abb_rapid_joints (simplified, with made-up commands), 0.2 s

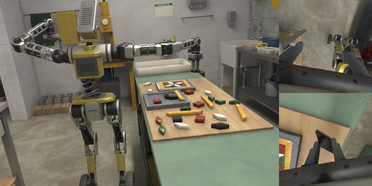R joints 95 100 -90 49 -94 93 -85, 186 -755 958, 0 0 -100, 56 -83 0, 30. L joints 169 72 -129 115 -55 115 -137, 283 339 1178, 0 0 -100, 0 -100 0, 110. Torso joints 400. Base. Camera -1585 -353 1368, 95 2 -31, 0 -100 -8
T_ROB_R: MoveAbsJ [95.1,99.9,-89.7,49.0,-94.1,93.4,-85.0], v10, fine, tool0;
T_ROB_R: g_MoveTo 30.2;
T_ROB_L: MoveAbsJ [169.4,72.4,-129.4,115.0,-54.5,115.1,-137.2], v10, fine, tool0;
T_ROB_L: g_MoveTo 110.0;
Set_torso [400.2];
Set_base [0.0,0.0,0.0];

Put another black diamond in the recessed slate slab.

T_ROB_R: MoveAbsJ [95.2,100.1,-89.6,49.1,-94.2,93.4,-85.0], v80, fine, tool0;
T_ROB_R: g_MoveTo 19.9;
T_ROB_L: MoveAbsJ [169.6,72.5,-129.3,115.1,-54.5,115.2,-137.1], v150, fine, tool0;
Set_base [-21.6,0.0,0.6];
